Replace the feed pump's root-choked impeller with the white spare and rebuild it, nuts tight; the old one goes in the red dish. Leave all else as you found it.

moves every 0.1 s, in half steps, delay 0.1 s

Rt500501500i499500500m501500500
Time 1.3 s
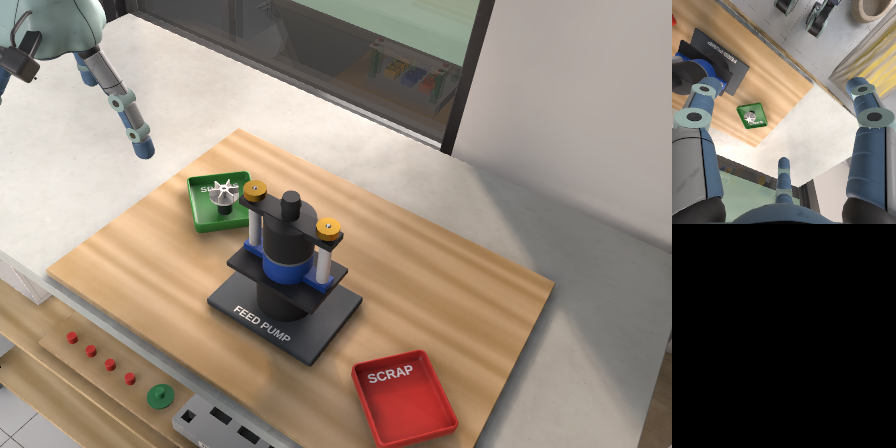C545 R442597376500600499409500541142t500418647i571541647m429541647e413516297

R510500500500520500500t500512500i490494500m510494500
R524502498503550500500
R537504498503576500500t500511499i491495499m509495499
R544504495500592500500t500507499i491495499m509495499
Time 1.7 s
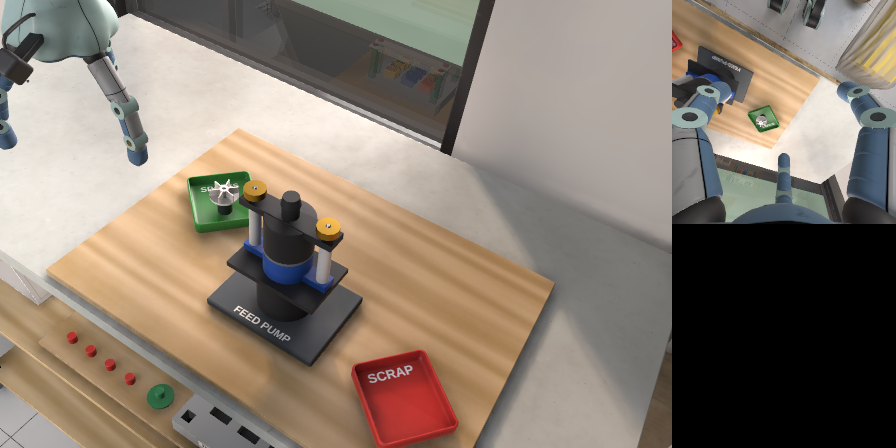C545 R448597376500600500435500576122t500431647i560534647m440534647e412516298

R548504496499602502500t500506500i490495500m510495500
R548504496500604500500t500505500i490494500m510494500
R550504497500606500500t500506500i489494500m511494500
R550504497500606500500t500507500i490494500m510494500
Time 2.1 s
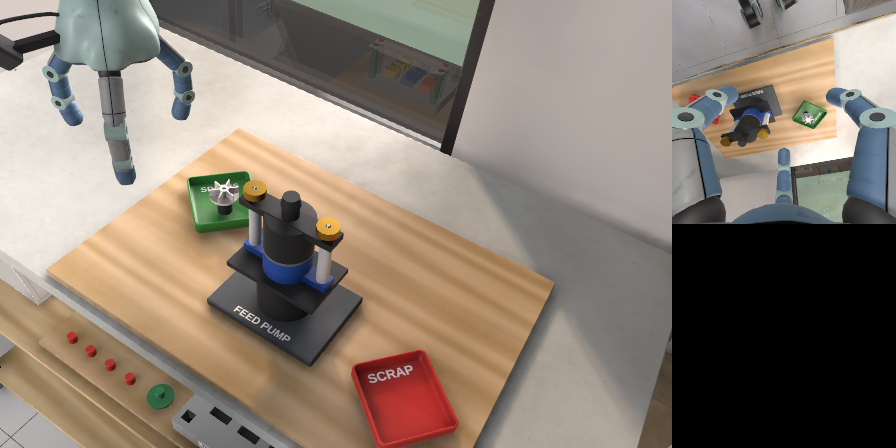C545 R457598375500600500499500600101t500438647i549529647m451529647e414516302

R550504497500606500500t500508500i490494500m510494500
R548504496500604500500t500508500i490494500m510494500
R548504496500604500500t500508500i490494500m510494500
R548504496500606500500t500509500i490494500m510494500
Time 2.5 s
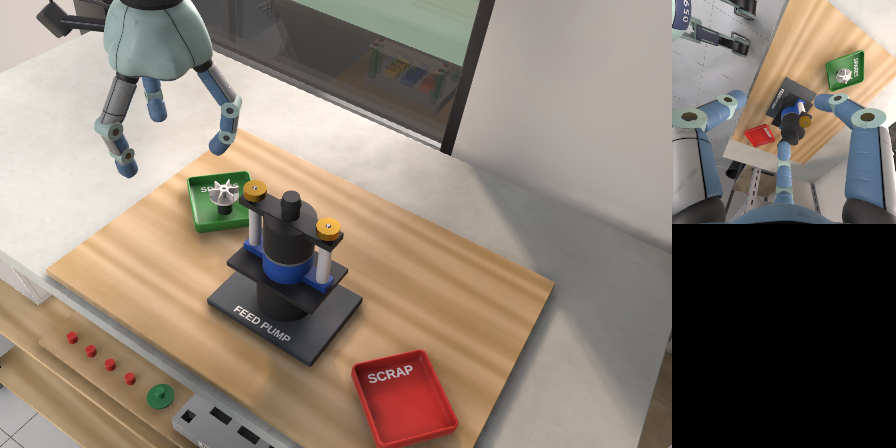C545 R468599375499600500571501570077t500447646i537522647m463522647e417517307

R548504496500606500500t500510500i490494500m510494500
R550504497501606498500t500512500i490494500m510494500
R551504496501606498500t500512500i489494500m511494500
R551504496500606500500t500512500i489494500m511494500
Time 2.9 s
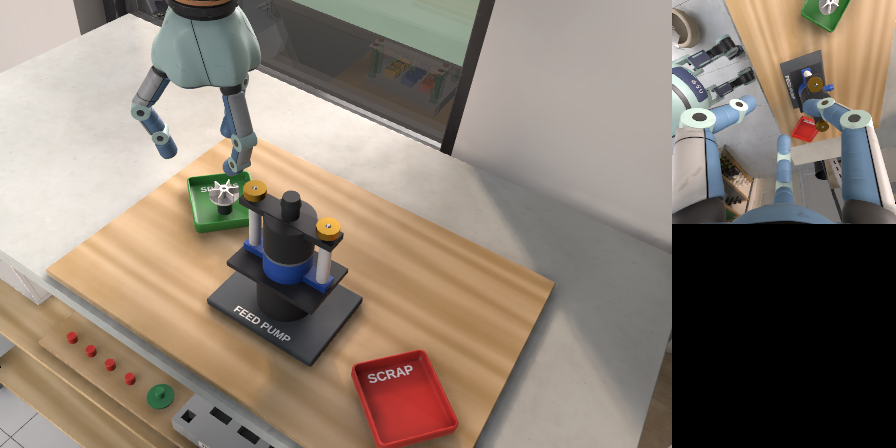C545 R479600374500600500600500497050t500461647i526515647m474515647e421519311

R548504496500606500500t500512500i490494500m510494500
R547506498500604500500t500512500i495497500m505497500
R548504496500604500500t500512500i496498500m504498500
R551506496500606500500t500501500i497498499m503498499
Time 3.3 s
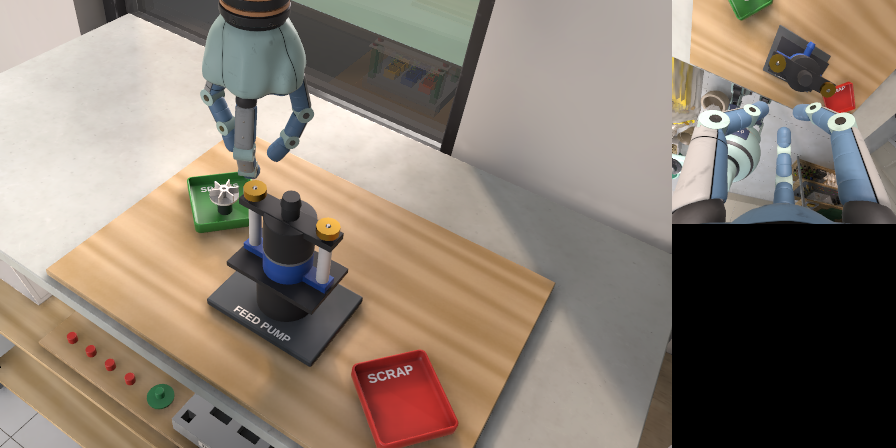C545 R489601373499600500567500426027t500475647i517510647m483510647e427521315

R548506496500606500500t500512494i482489490m518489490
R548506496501606498500t500505500i499500500m501500500
R548508496501604498500t500513496i487493493m513493493
R547510498500604500500t500519491i480489485m520489485
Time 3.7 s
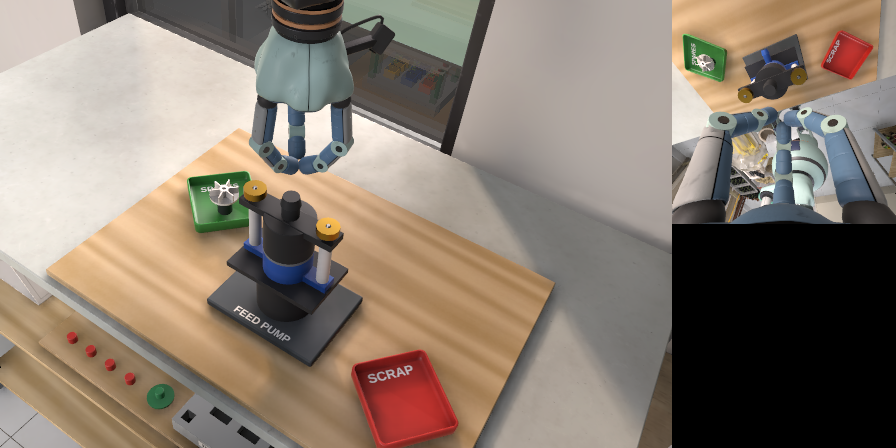C545 R501602372500600500484500401003t500487644i507504642m493504642e433524318

R541514498500596500500t500498502i507504503m493504503
R531516498500578500500
R517512498500550500500i511507505
R506506499500522500500i506504503
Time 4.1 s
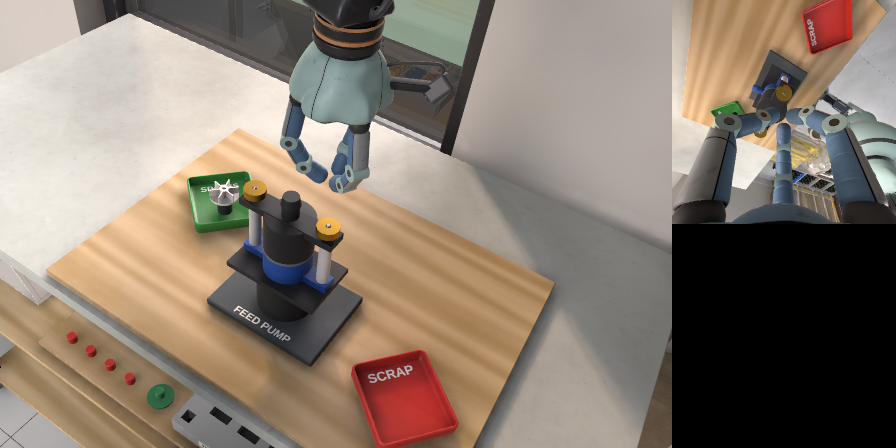C545 R507605372499600500438500421018t500483646i515508646m485508646e439527321

Ri502501501
R500500500t500499500
Rt500501500i499499500m501500500
R500508500t500503499i496498499m503498499
R500520500t500507497i492496496m507496496
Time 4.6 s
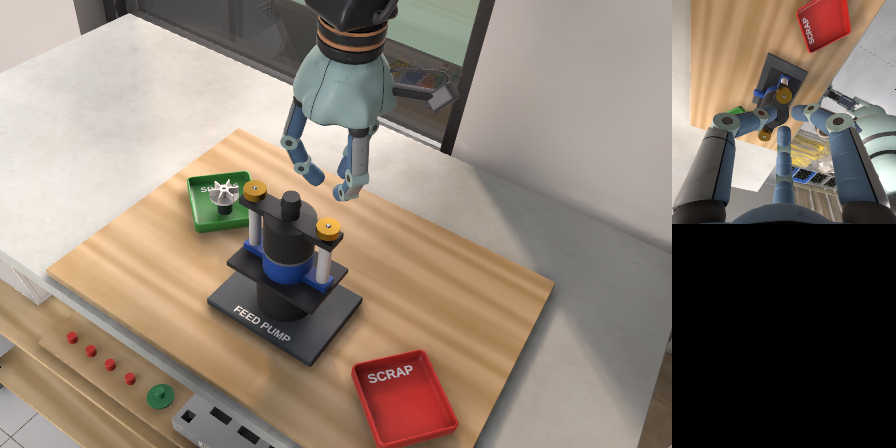C545 R507605372500600500438500422020t500482647i516509647m485509646e439527321

R499538502t500500501i499500500m500499500
R499556502t500498501i502501501m498501501
R500560500
R500550500500500497500
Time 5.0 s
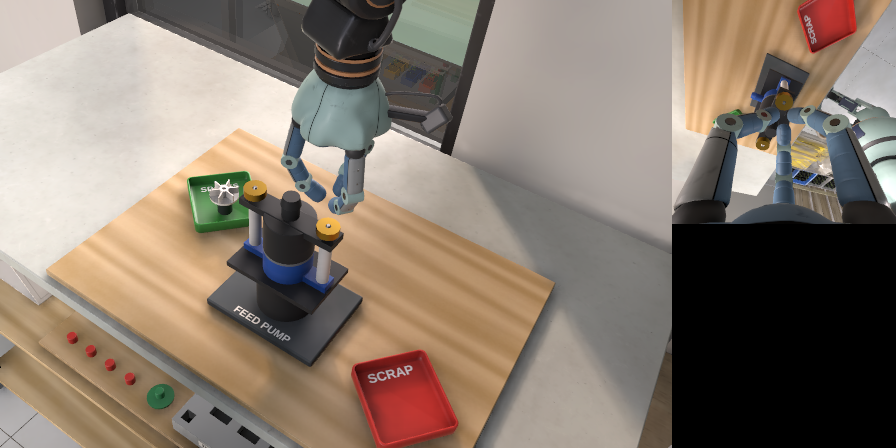C545 R507617372499600500438500422016t500483647i514508646m486508646e440528322

R500534500
R500522500
R500512500500468500500
R500508500500422500500m500500501
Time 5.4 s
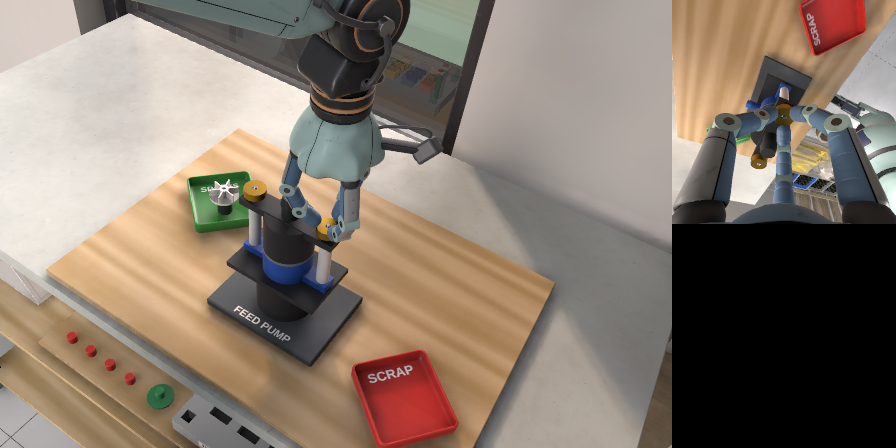C545 R507621372501600500440500420017t500483647i514508646m485508646e441529323

R502508501499392502500
R502508501498382499500m501503502
R502508501498380499500
R500508500500380500500m501504502
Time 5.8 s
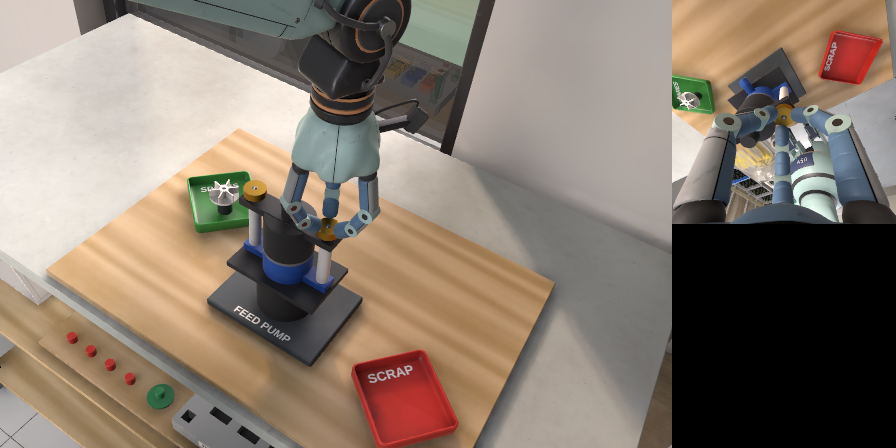C545 R507621372501600500516500401018t500483647i514510646m485506646e441529323

R502508501500382500500i501498500m501505501
R502508501500380500500
R502510501500382500500i501497500m501506501
R502508501500382500500m501506502
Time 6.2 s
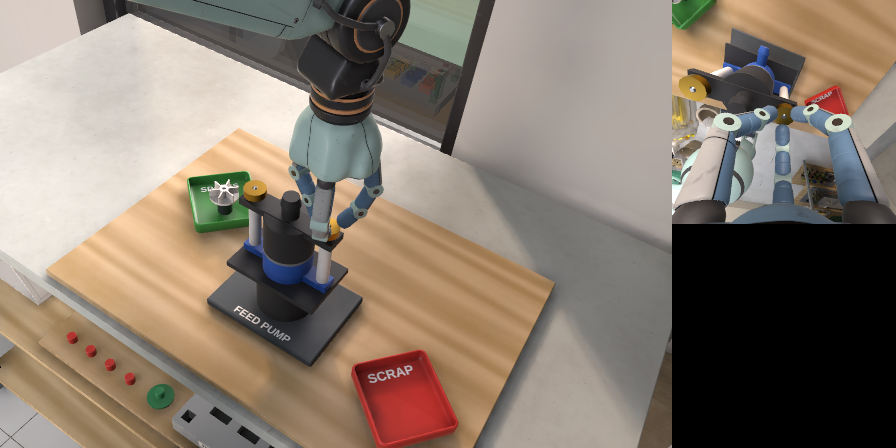C545 R507621372500600500587500450018t500483647i515509646m485507646e441529323

R502508501498380499500
R502508501498382499500
R500508503500382500500m500506502
R500508503499380502500
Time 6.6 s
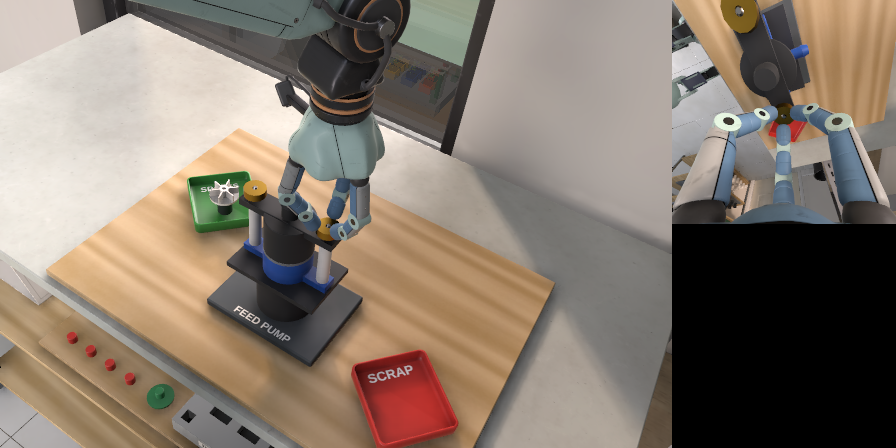C545 R507621372501600500589499546017t500483647i516508647m486507646e441529323

R500508500499380502500m499506502
R500510500500380500500i499499500m499506502
R499510502498382499500
R499508502497382500500t500501500m498506502
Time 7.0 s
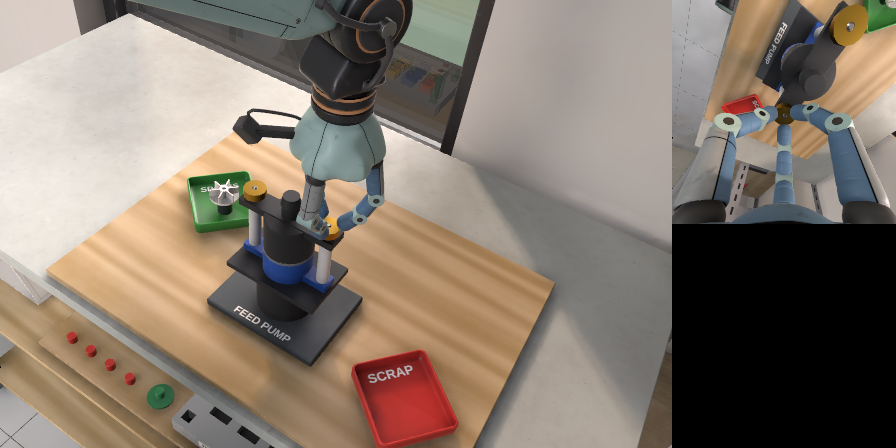C545 R507621372500600501531499595018t500483647i516508647m487508646e441529323

R500510500497380500500
R500510500497382500500
R500510500497380500500i498499501
R500510500499382502500m498505502
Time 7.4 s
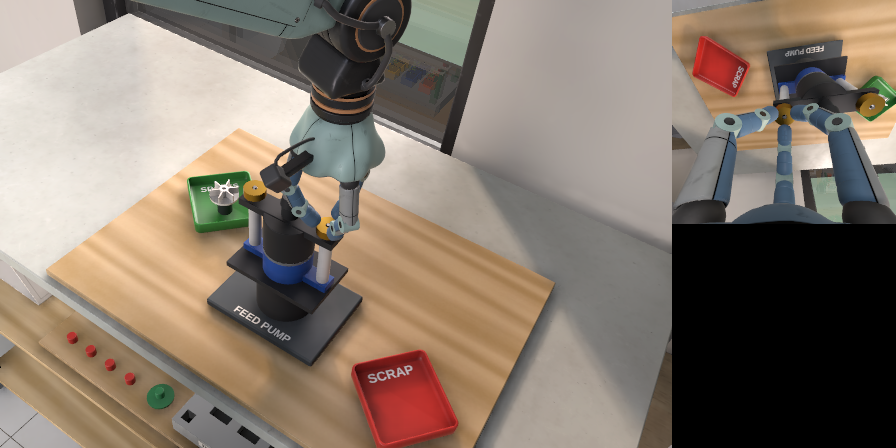C545 R507621372500600500446500584018t500484647i515508647m486509647e441529323

R500510500500382500500i498499500
R500510500498382499500t500499500
R500510500498380499500
R500510500498380499500i499500500m498504501
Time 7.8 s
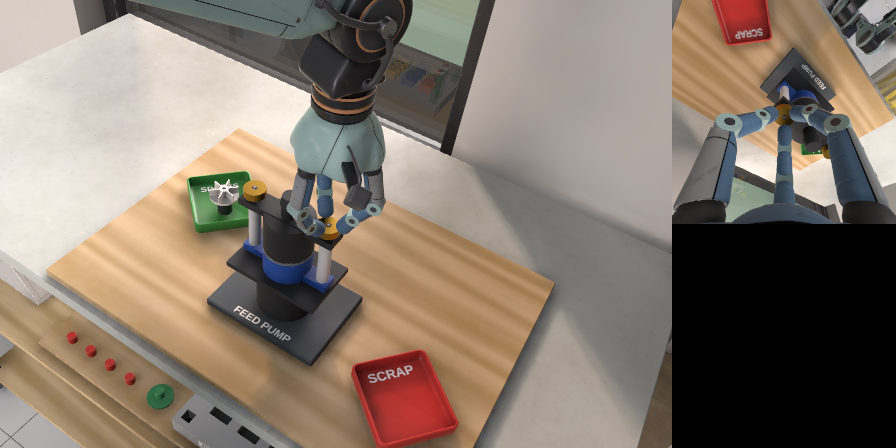C545 R507621372500600500400500499018t500483647i515508647m485509647e441529323

R500510500498412499500
R500510500498460499500
hold
Rm499503502
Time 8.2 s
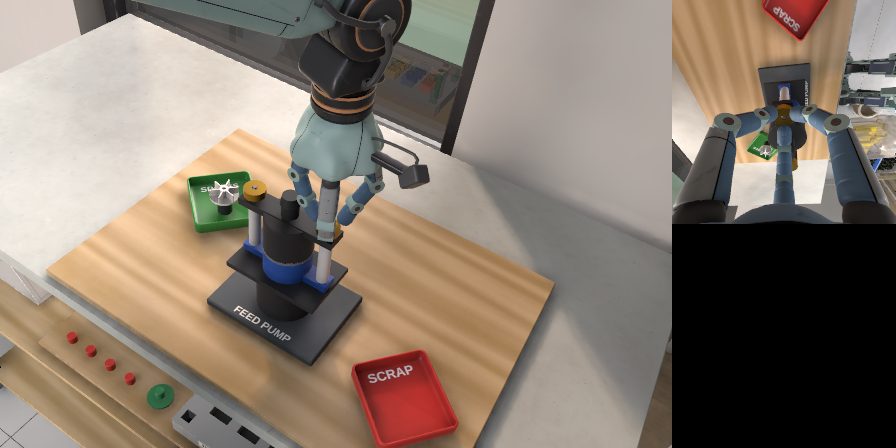C545 R507621372501600500408501461018t500483647i514508647m485509646e441529323

Rt500499500i501500500m498504502
R500504500t500498500i502501500m497504502
R500494500i503501500
R498490499499530502500i503501500m496504502
R498492499502578501500i501501500m499500500
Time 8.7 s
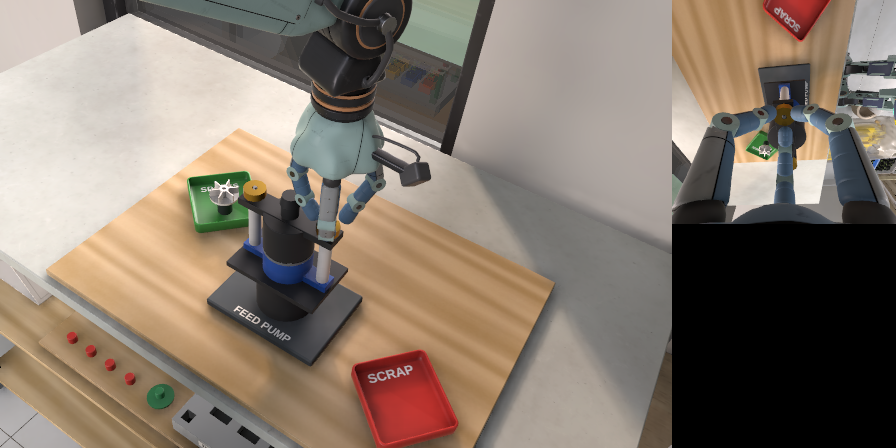C545 R507620372500600500405500469024t500481647i516509647m482513648e441529323

R500498500502610501500m501497499
R502500501500618500500
R502500501500618500500m501498499
R499498502502618501500m501499499
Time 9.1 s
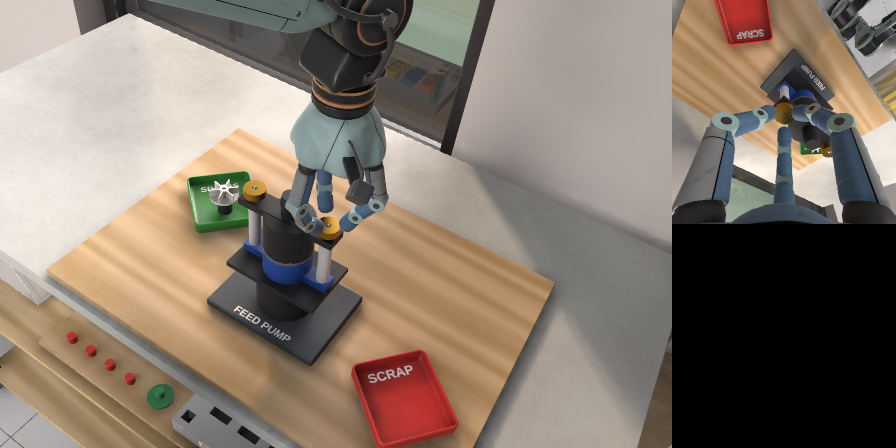C545 R507619372500600500415500552023t500481647i517510647m483510647e441529323

R500498500502618501500
R500500500500618500500
R500502500499620502500
R500500500502618501500
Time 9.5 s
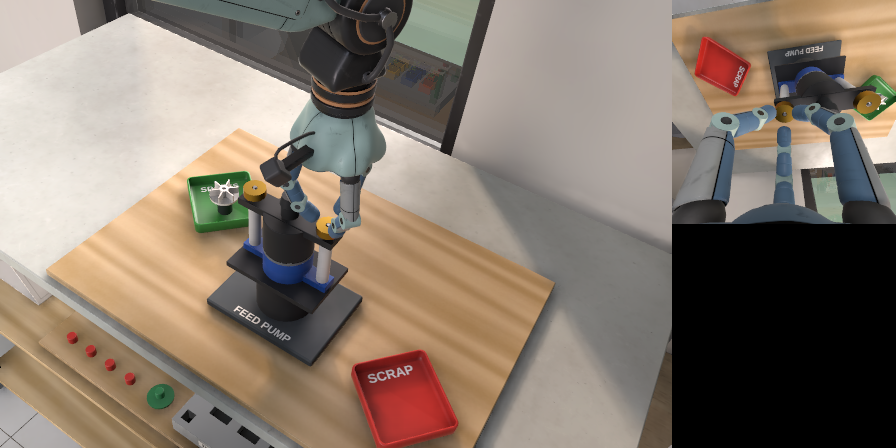C545 R507619372500600500487500599022t500481647i516510647m484510647e441529323

R500500500502618501500
R500500500502618501500
R500500500500620500500
R500500500500618500500
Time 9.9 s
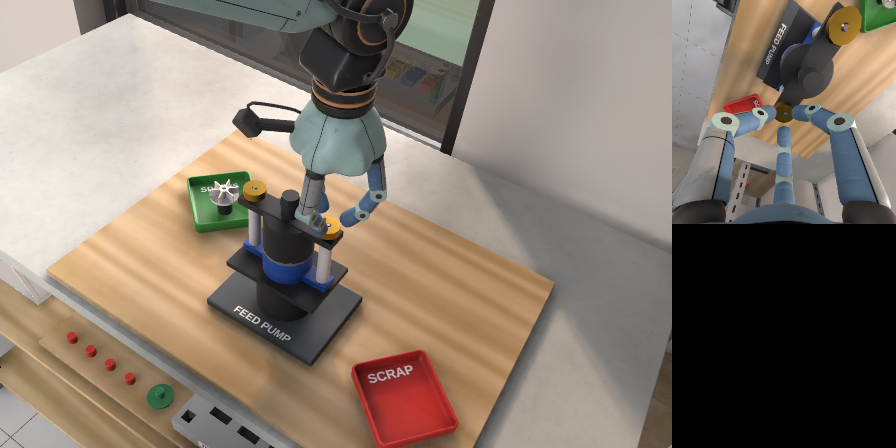C545 R507619372500600500578500563022t500481647i516510647m484510647e441529323

R500500500502618501500
R500500500502618501500
R500500500502618501500
R500500500500616500500
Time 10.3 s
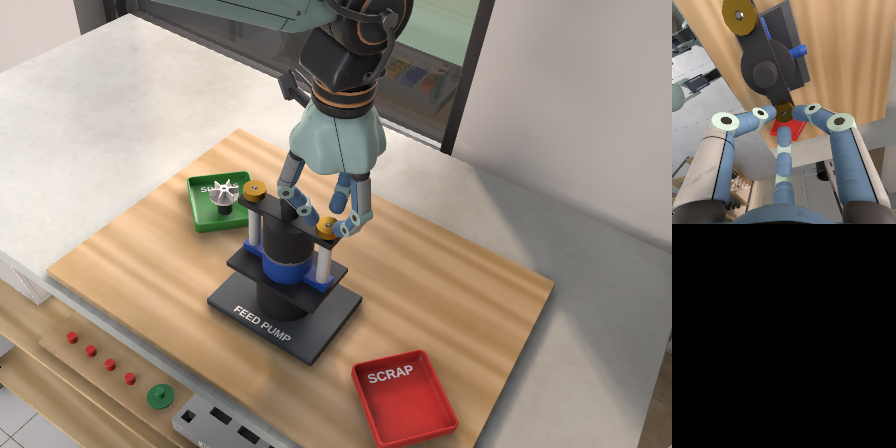C545 R507619372500600500599500489022t500481647i516510647m484510647e441528323

R500500500500616500500
R500500500502618501500
R500500500502620501500
R500500500500620500500
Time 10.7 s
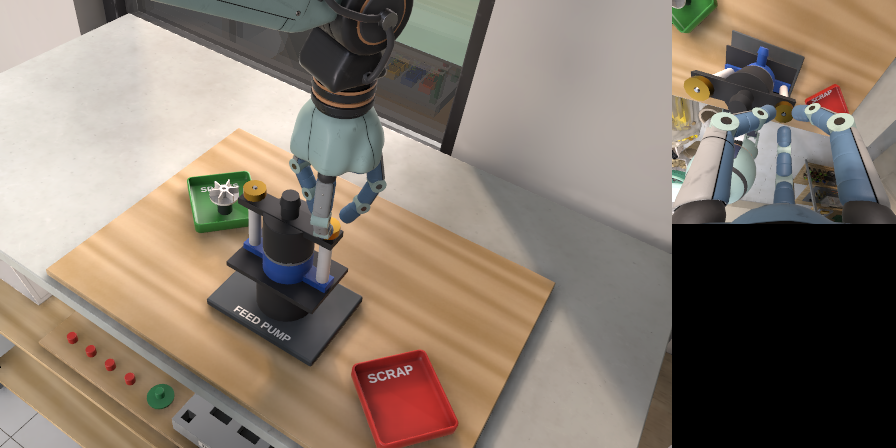C545 R507619372500600500554500416022t500481647i516510647m484510647e441528323

R500500500500618500500
R500500500500618500500
R500500500502618501500
R500500500502620501500
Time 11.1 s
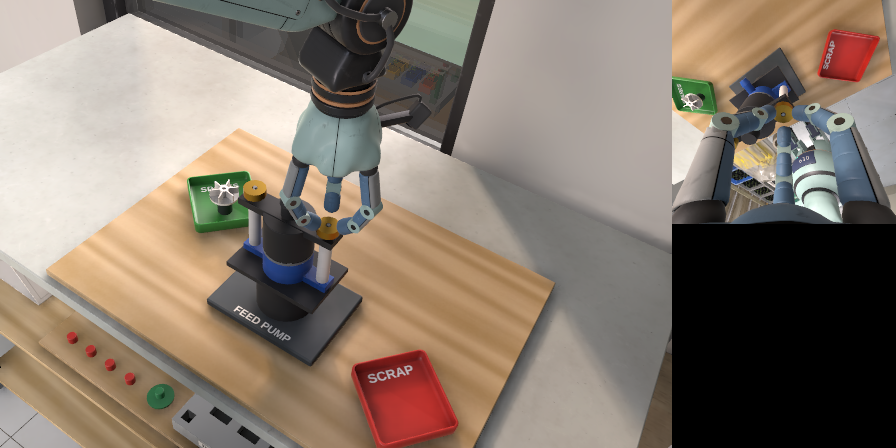C545 R507619372500600500469500405022t500481647i516510647m484510647e441529323

R500500500500588500500
R500500500500540500500
hold
hold
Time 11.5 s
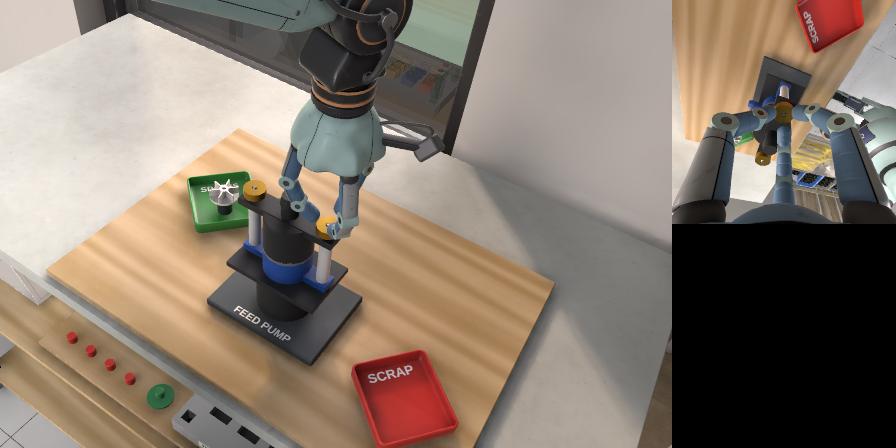C545 R507619372500600500433500425022t500481647i516510647m484510647e441528323

R500510500t500501500i499499500m501499500
R499518502498490499500t500505498i495497497m505497497
R499514502498450499500t500501500i500499500m500499500
R500506500500406500500t500503499i496498499m504498499
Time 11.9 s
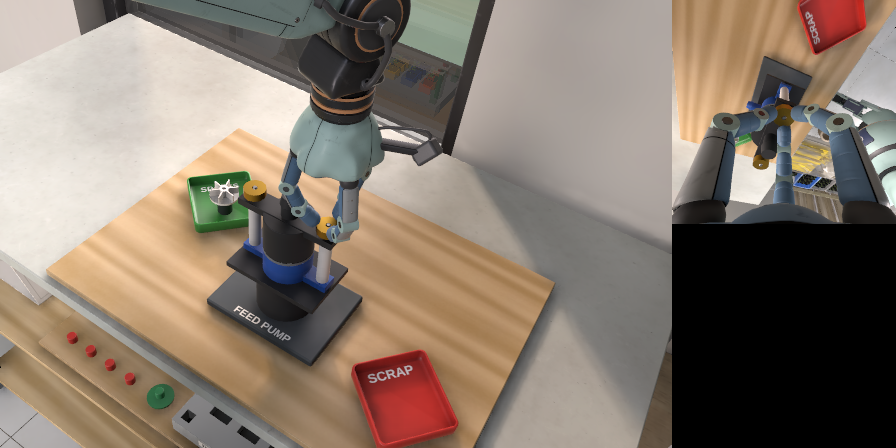C545 R507621372501600500446500416019t500483646i515509646m485508646e441529323

R500506500500384500500t500504499i494496498m506497498
R500506500498380499500t500505498
R500506500498380499500
R500506500500380500500t500504498i494496497m508497497
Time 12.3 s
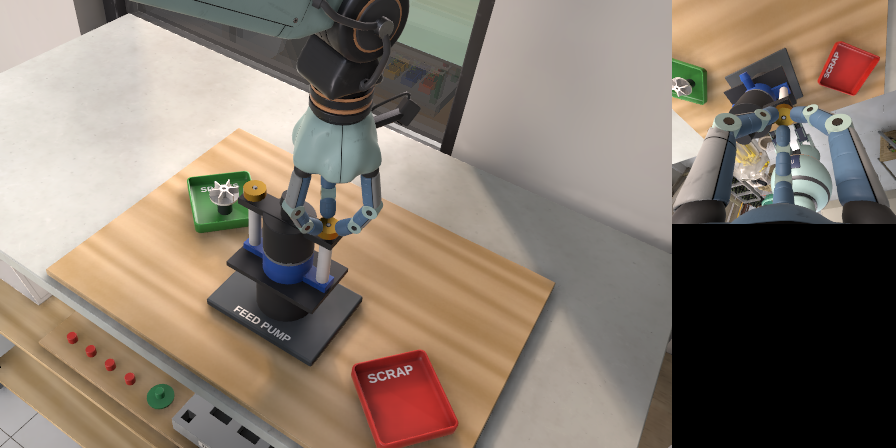C545 R507621372501600500531500405015t500486645i514509646m485507646e441529323

R502506501499380502500t500503499i493495497m508497497
R500506503497378500500t500504498i492495496m509496496
R499506502500380500500t500505498i491494496m510496496
R499506502500380500500
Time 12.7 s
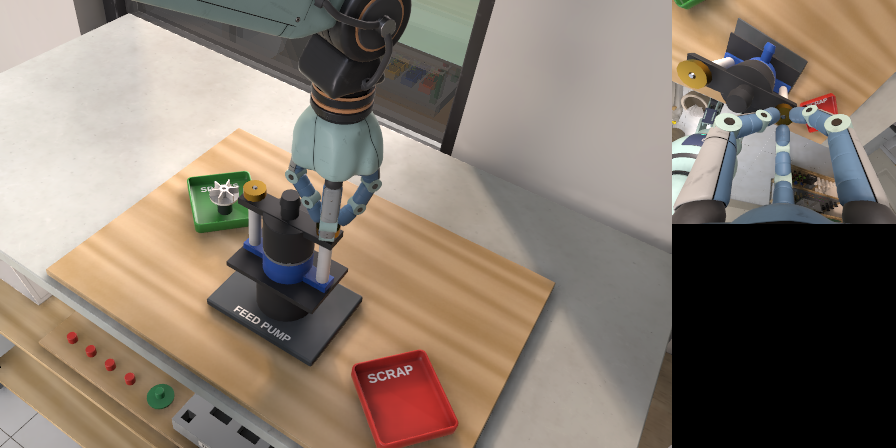C545 R507621372500600500594500465014t500486645i513509646m486506645e441529323

R500506500500380500500i491494495
R499508502500380500500
R500508500498380499500i492495496m509497496
R498508499498380499500t500504498i493495496
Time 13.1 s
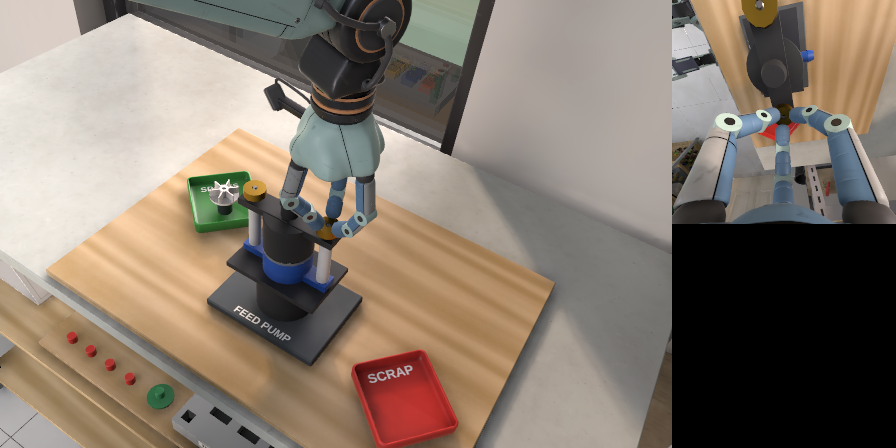C545 R507621372500600501586499551014t500486645i513508646m486506646e441529323

R498508499497380500500m508497496
R500508500497380500500t500503499
R500508500499380502500t500504498
R500508500499380502500t500505498i492494496m510496496
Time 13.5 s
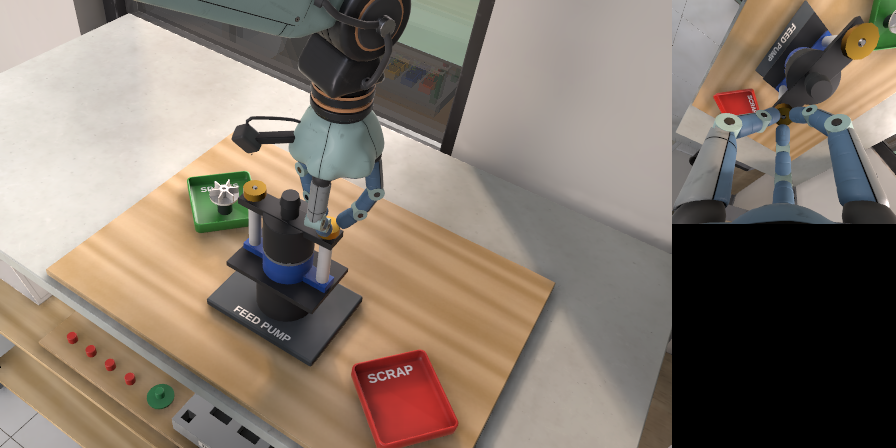C545 R507621372500600500514500599014t500486645i513508646m486506646e441529323

R500508500498380499500
R501506498498380499500i491494495m510496495
R501508498498378499500
R501508498498378499500i492495496m509497496
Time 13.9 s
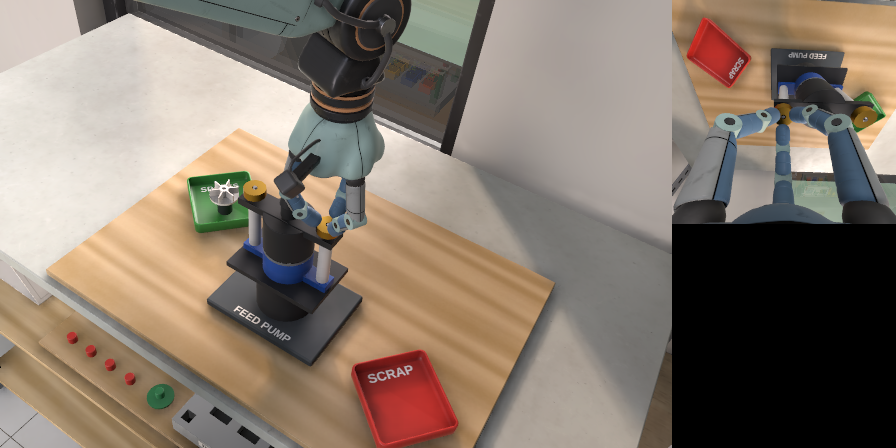C545 R507621372500600500423500564014t500486645i513508645m486506646e441529323

R501508498498380499500
R501508498498380499500
R501508498498382499500t500504498i493495496m508497496
R503508500498390499500i493495497
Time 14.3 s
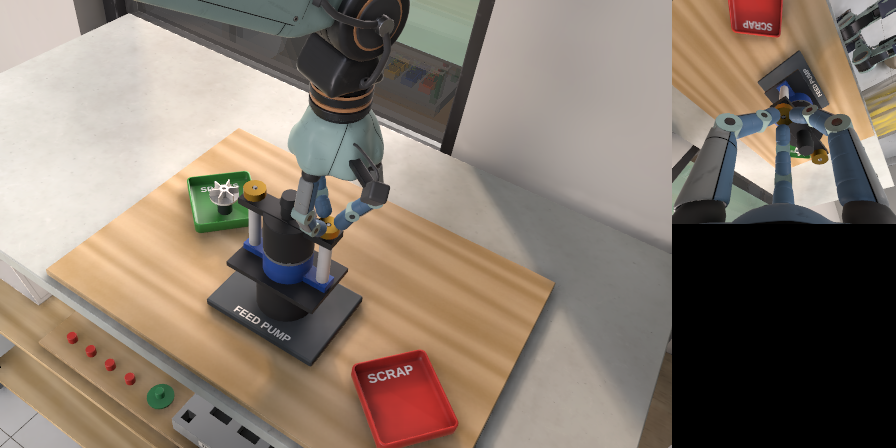C545 R507621372500600500400500491014t500486645i513508645m486506646e441529323

R502508501499430502500t500503499m508497497
R502508501500474500500t500504498i493495496m509497496
R502508501500494500500t500505498i492494496m509496496
Rt500504498
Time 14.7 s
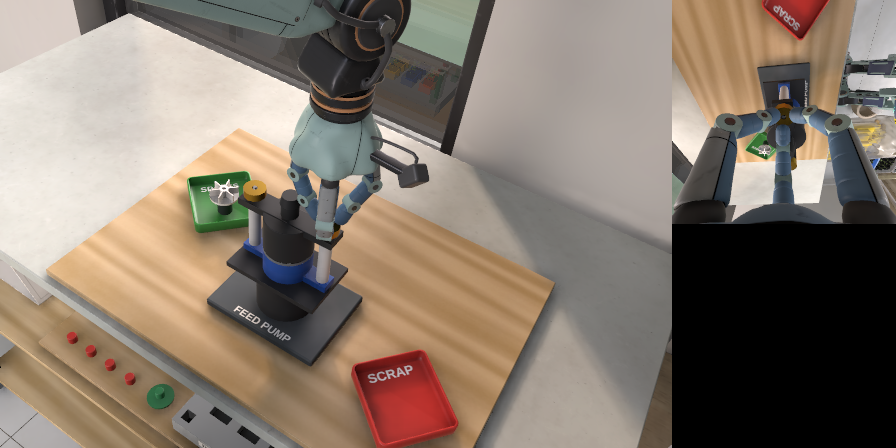C545 R507621372500600500408500461014t500486645i513508645m486507645e441529323

Ri492495496
R502506501
R502498501t500502499i495496497m506498497
R500488500500508500500t500498501i500499500m501501500
R500486500500550500500t500495502i503501501m498503501
R500492500500594500500
